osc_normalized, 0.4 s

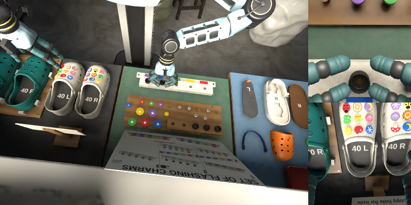R 465 -211 239, 0 0 -100, 0 100 0, 112, tips 19 -66 131, 19 66 131, -19 66 131, -19 -66 131. L 383 216 33, 33 2 -94, 5 -100 -1, 19, tips 19 18 109, 19 -17 108, -19 -18 109, -19 18 109. Base. Camera 735 189 710, -36 0 -93, -15 99 6

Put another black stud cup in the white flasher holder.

[0.000, 0.000, 0.000, 0.000, 0.000, 0.000, -1.00, 0.000, 0.000, 0.000, 0.000, 0.000, 0.000, 0.000, 0.000, 0.000, 0.000, 0.000, 0.000, 0.005, 0.001, 0.009, 0.000, 0.000, 0.000, 0.48, 0.000, 0.007, -0.001, 0.000, 0.000, 0.000, 0.000, -0.006, -0.001, 0.000, 0.007, 0.000, 0.000, 0.000, 0.000]
